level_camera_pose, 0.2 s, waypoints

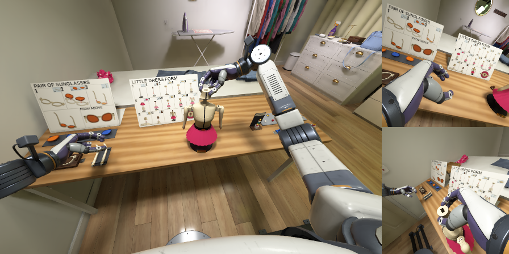R 62 267 465, -56 59 -58, -71 2 71, 30, tips 16 23 124, 24 66 125, 7 69 125, -10 43 56, -22 41 51. L -350 401 302, 69 57 45, 55 0 -84, 35, tips 15 -21 125, 23 -72 126, 6 -72 125, -10 -41 66, -21 -39 59. Base. Head -8 46. Camera 613, 0 72 70, 100 0 0
R516567366444559442429502571030t500500500i500500500m500500500r500500500l500500500 L412600326569557545555500416035t500500500i500500500m500500500r500500500l500500500 B500500500 E500500

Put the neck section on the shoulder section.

R516570366444559442429502571015t502529491i498486496m499487495 L412600325569558544554500416036l499500499
